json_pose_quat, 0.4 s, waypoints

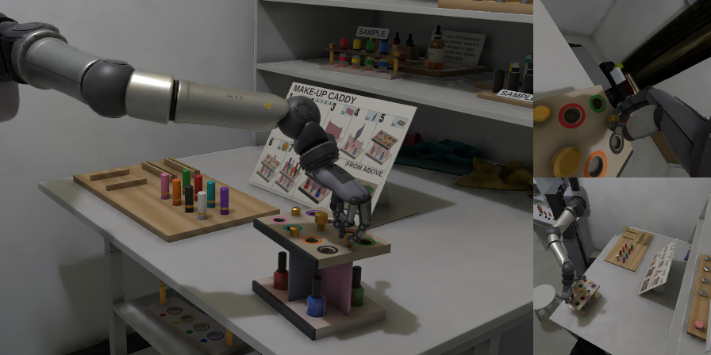R 118 -775 922, -1 -1 -100, -20 -98 1, 8, tips 13 28 104, 20 50 105, 5 48 105, -9 36 47. Base. Camera -838 -1145 1327, 84 46 -30, 48 -88 2
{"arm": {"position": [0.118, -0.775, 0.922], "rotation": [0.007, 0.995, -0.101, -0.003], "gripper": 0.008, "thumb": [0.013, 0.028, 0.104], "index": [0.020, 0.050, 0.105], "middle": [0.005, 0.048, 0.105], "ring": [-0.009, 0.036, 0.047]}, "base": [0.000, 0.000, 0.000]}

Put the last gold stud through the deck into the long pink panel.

{"arm": {"position": [0.118, -0.775, 0.920], "rotation": [0.001, 0.995, -0.100, 0.000], "gripper": 0.000, "thumb": [0.013, 0.037, 0.101], "index": [0.019, 0.045, 0.103], "middle": [0.005, 0.042, 0.102], "ring": [-0.009, 0.035, 0.048]}}
